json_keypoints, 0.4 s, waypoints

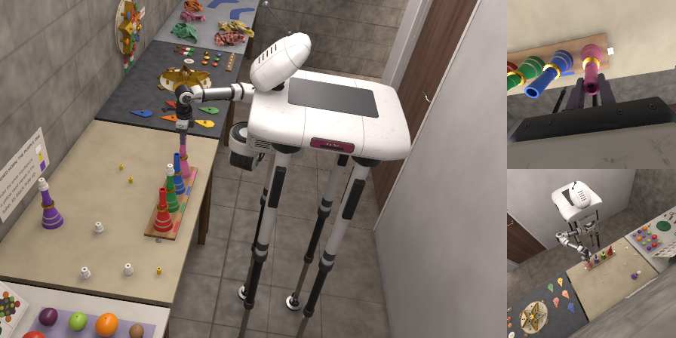R 525 -209 211, 0 0 -100, 5 -100 0, 25. Base. Camera 197 1242 1301, 0 -77 -63, -99 -10 12
{"arm": {"points": [524.4, -208.8, 331.2, 523.5, -186.5, 211.2, 525.7, -231.2, 211.2]}, "base": [0.0, 0.0, 0.000]}

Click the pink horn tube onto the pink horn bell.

{"arm": {"points": [524.2, -208.8, 319.8, 523.6, -191.5, 199.8, 525.3, -226.2, 199.8]}, "base": [0.0, -0.2, 0.000]}
